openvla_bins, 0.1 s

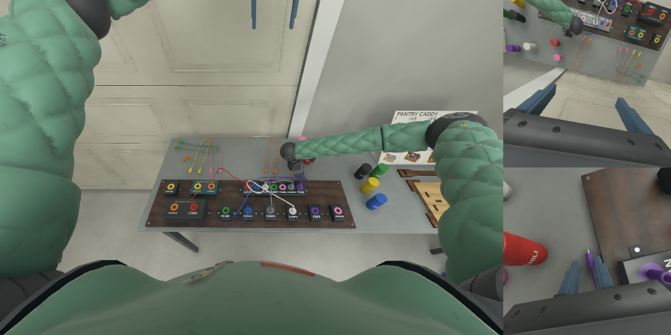R 278 33 934, 50 51 70, -3 82 -58, 27. L 69 -465 554, 0 58 82, -100 0 0, 110. Base. Head 0 54. Camera 818, 0 -58 -82

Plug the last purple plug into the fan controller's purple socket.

128 129 132 128 128 128 63 128 128 128 128 128 128 255 128 128 128 128 128
